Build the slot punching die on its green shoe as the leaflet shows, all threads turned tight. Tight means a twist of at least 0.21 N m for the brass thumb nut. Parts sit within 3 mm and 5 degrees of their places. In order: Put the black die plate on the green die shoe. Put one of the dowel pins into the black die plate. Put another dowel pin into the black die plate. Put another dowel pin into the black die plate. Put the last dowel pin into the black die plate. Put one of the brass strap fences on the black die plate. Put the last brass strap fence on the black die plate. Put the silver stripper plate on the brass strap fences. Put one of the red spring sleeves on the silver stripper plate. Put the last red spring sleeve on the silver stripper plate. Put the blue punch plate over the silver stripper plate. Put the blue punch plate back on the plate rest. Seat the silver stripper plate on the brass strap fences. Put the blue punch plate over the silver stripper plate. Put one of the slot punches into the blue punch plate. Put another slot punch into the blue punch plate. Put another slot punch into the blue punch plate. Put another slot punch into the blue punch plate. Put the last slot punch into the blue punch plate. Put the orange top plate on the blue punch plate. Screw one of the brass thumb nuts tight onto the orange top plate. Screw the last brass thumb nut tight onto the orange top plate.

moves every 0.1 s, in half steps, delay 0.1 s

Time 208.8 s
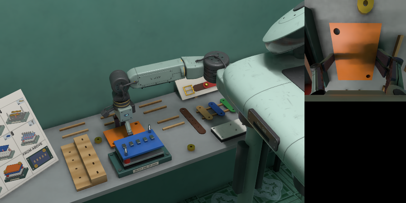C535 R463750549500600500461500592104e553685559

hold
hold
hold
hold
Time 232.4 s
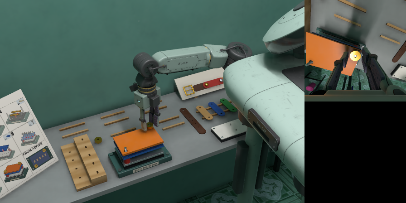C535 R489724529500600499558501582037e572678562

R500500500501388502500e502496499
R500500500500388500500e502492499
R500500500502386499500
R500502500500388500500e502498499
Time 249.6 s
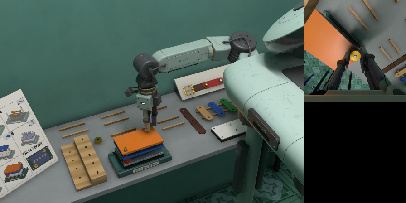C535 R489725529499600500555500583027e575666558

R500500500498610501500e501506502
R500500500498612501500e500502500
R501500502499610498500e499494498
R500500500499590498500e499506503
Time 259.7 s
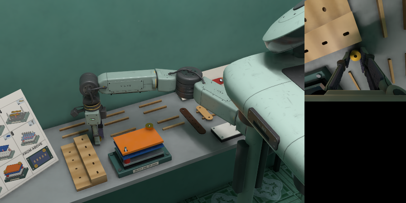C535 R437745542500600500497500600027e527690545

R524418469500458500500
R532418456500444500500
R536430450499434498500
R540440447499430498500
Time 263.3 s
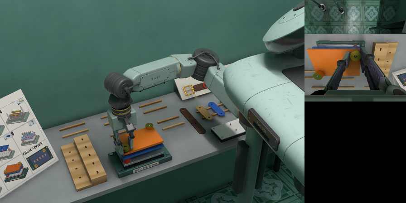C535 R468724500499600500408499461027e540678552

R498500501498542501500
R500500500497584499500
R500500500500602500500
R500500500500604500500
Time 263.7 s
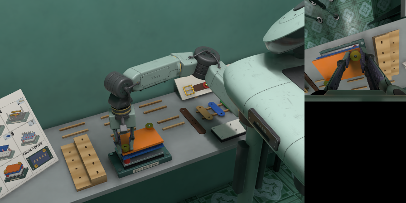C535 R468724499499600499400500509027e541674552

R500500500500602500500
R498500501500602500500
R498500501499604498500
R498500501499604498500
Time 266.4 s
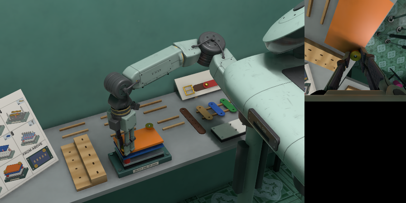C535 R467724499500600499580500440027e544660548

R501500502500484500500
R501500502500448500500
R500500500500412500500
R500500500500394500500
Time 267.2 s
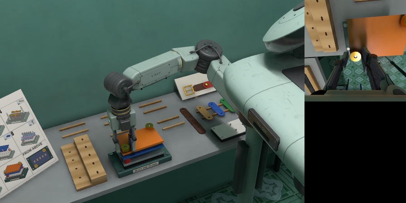C535 R467724499499600499586501552037e542671551

R500500500500390500500
R500500500501390502500
R502500499501390502500
R502500499500388500500e490532503
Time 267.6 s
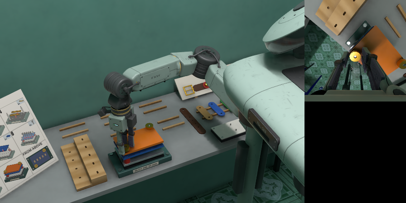C535 R468724499499600499521501598037e541676552

R500500500502388499500e494512500
R500500500501388502500e502494499
R500498500501390502500
R500500500500390500500e498506501
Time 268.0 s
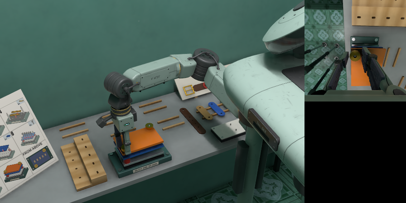C535 R468724499499600499442500581037e540678552

R500500500500388500500e501488497
R500500500500388500500
R500500500500390500500
R500500500501390502500e502494499
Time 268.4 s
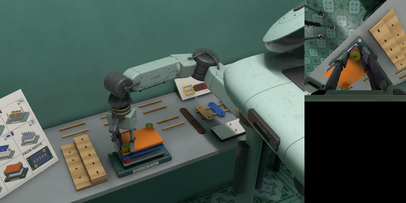C535 R468724499500600499401500512037e540679552

R501500502501390502500
R501498502500390500500
R500500500500390500500e497500499
R500500500501390502500e504486499
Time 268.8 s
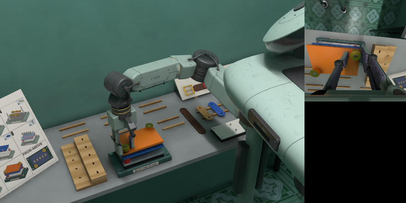C535 R468724500500600499423499436037e540679552

R500498500501388502500
R500500500500388500500
R498502501502390499500e499494498
R500500500503386501500e501486497
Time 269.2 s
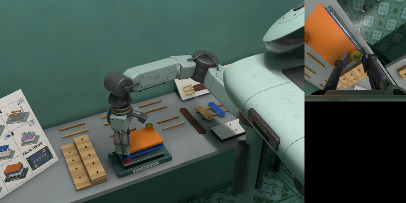C535 R467724500500600499495499400037e540679552

R500498500501396502486
R500500500500440500500
R500502500500490500500
R500498500500546500500
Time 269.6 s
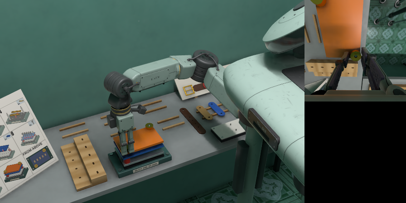C535 R468724499500600499540500408028e540679552

R499498503500590500500
R499500503500610500500
R499500503500616500494
R499500503500616500500
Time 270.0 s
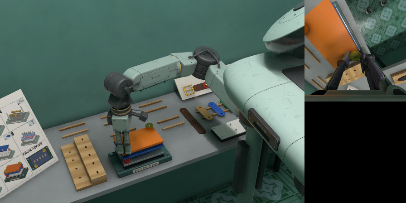C535 R468724499500600500470499405027e541674551

R499500503500616500500
R499500503500616500500
R499500503500616500500
R501500502500616500500
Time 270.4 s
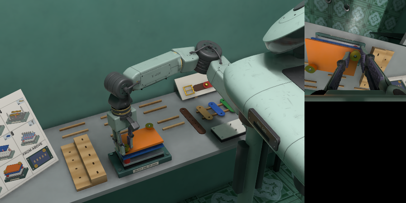C535 R468724499499600500409499459027e543668550

R501500502500614500500e503490497
R501500502499616498500
R499500503499614498500e498504501
R500500500500614500500e498504501
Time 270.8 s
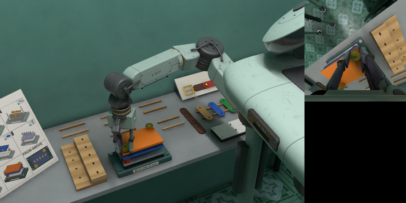C535 R468724499500600499409500541027e543666550

R500500500500614500500e499496498
R500500500500614500500e500500500
R498500501500614500500
R498500501499612498500e499506503
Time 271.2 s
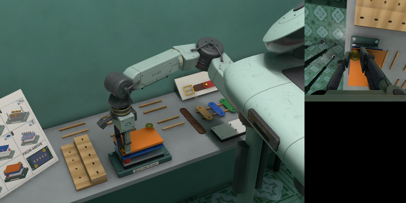C535 R468724499499600500460500592027e543666550

R498500501500612500500e499506503
R498500501500610500500e499506503
R498500501500614500500e500502500
R498500501500612500500
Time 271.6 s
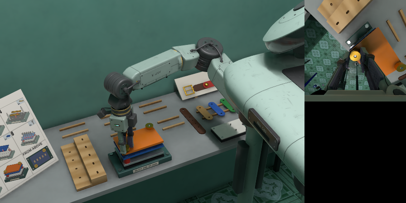C535 R468724499500600500551500586027e543667550

R498500501498612501500e500500500
R498500501500612500500e501504504
R498498501500614500500e499506503
R498498501500614500500e500502500
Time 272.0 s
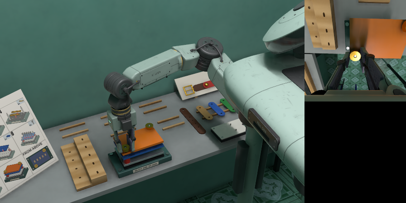C535 R468724499500600500598500521027e543666550

R498498501500614500500
R498500501500612500500
R499500503500604500500e508470491
R499498503500566500500
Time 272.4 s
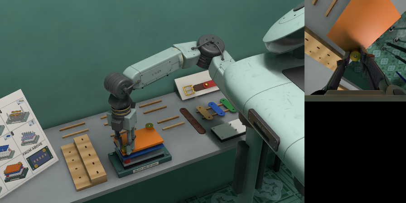C535 R468724499500600500582500443027e544662548

R499498503500526500500
hold
hold
R500500500
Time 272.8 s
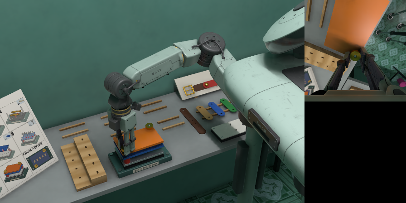C535 R468724499500600500575500434027e544661548

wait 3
R499500503500496500510
R499498503500486500500
R498500501500448500500
R499500498500410500500
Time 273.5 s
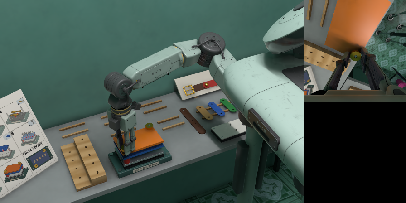C535 R468724500500600500581500441037e544662548

R499500498500392500500
R500500500500388500500
R500500500501386502500e493538511
R500500500501388502500
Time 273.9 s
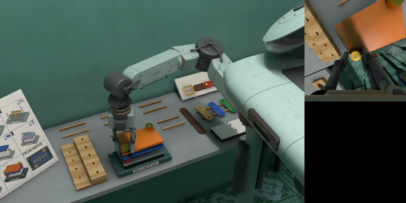C535 R467724499500600500599500517037e542669550

R500500500500390500500
R500500500500388500500
R500500500500388500500
R502502499500386500500e490532503
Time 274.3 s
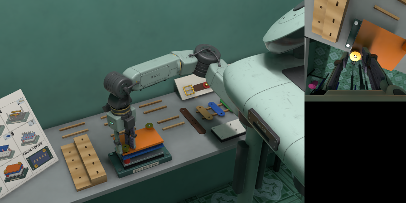C535 R467724499500600499554501584037e541675551

R500500500501388502500
R500500500501386502500e499494498
R502500499502388499500
R502500499500388500500
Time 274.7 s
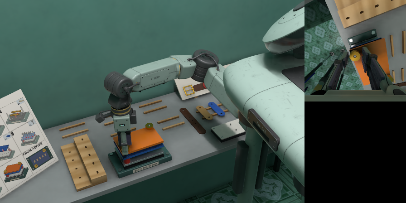C535 R468724500500600500474500597037e540677552

R500502500500386500500e503500501
R500500500501388502500e504488499
R500498500501390502500
R500500500500388500500e498506501
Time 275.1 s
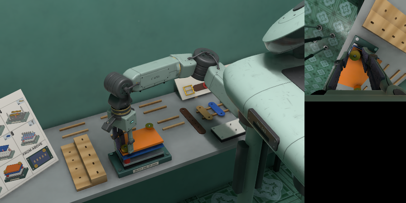C535 R468724499499600500411499545037e540678552

R498502501500388500500e499494498
R500500500500384500500
R500500500500388500500e498508501
R500500500500388500500e502492499
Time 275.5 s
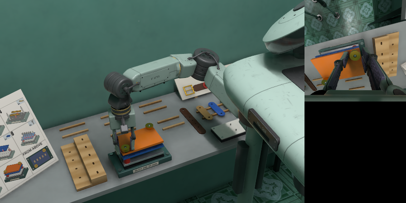C535 R468724499500600499403499474037e540678552

R500500500501388502500
R500500500501388502500
R500500500500386500500e502494499
R499500503502386499500
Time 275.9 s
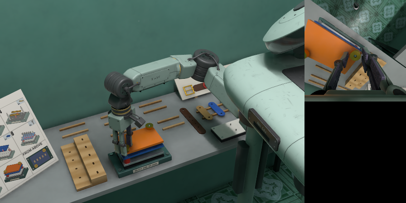C535 R468724499500600499464499407037e540678552

R500498500503388501500
R500500500500398500485
R500500500500436500500
R500500500500488500500
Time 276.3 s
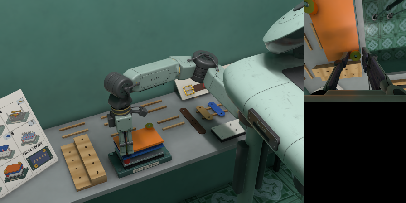C535 R468724500500600500539500408035e539681552

R500500500500546500500
R500500500500590500500
R500500500500610500500
R500500500500612500493e510468497
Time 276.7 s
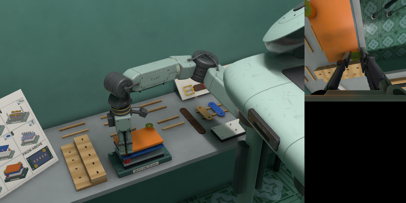C535 R468724499500600500498500400027e540677552

R500500500500612500504
R498500501500612500500
R498500501500610500500
R498500501500612500500
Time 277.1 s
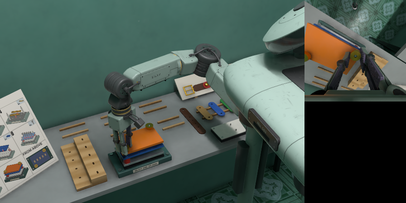C535 R468724499500600500425500434027e542671551

R498500501500614500500
R498500501500614500500e505482496
R498500501500614500500e502496499
R498500501500612500500
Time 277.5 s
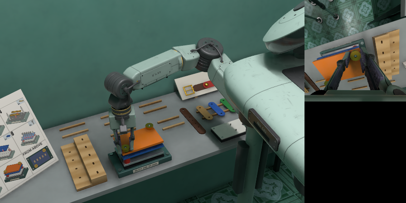C535 R468724499500600500401500511027e543667550

R498500501500612500500e500500500
R498500501500614500500
R498500501499614498500e499506503
R499500503499616498500e496508501
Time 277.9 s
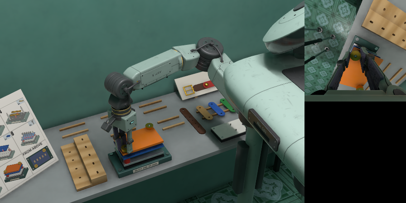C535 R468724499499600500442500581027e543666550

R499500503500612500500
R499500503500612500500e501504502
R499500503500612500500
R499500503500614500500e498504501
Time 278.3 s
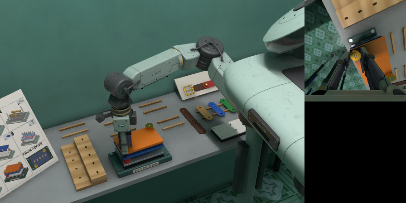C535 R468724499500600500520501598027e543666549

R499500503500614500500e499506503
R499500503500612500500
R499500503500612500500e500500500
R499500503500612500500e500504500
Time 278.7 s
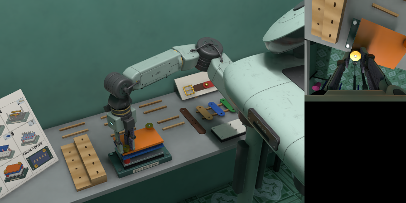C535 R468724499500600500587501550027e543666550

R499500503500612500500e500502500
R501500502500614500500e500500500
R501500502499612498500
R501500502499604498500
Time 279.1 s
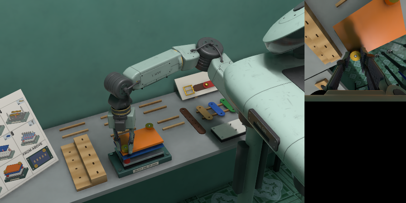C535 R468724499499600500595501470027e543665549

R501500502500568500500
R500500500500526500500
hold
hold
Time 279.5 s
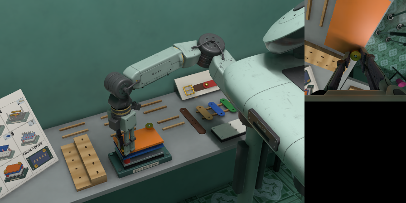C535 R468724499499600499576500435027e544662548

R500500500500496500510
R500500500500486500500
R500500500500448500500e494522506
R500500500500410500500
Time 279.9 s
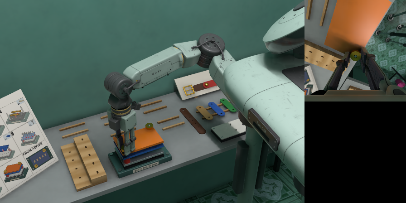C535 R468724499499600499578500438033e544662548

R500502500500390500500
R500500500501388502500
R500500500501386502500e490536508
R500500500502386499500
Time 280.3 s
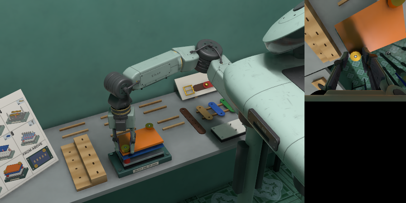C535 R468724500499600499598501518037e542671551

R499502498502388499500
R499500498500388500500
R502500499500390500500
R501500502501386502500
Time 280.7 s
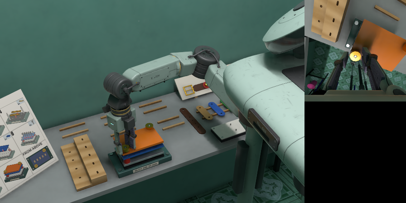C535 R467724499500600499553500585037e540677552

R500500500501388502500e500502500
R500502500500390500500
R500500500500386500500
R500500500500388500500e500498500
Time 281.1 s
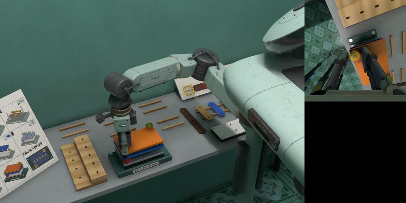C535 R468724499499600500482500598037e540678552

R500500500500388500500e504486499
R502500499500388500500
R500500500500386500500e498508501
R500500500501386502500e502492499
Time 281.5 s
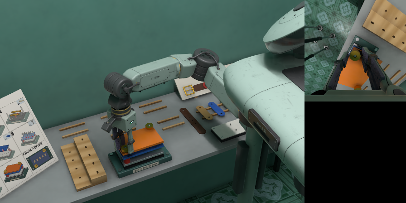C535 R468724499500600499411500545037e540679552

R500500500501386502500
R500500500500388500500
R501500502500386500500e502494499
R501500502501388502500
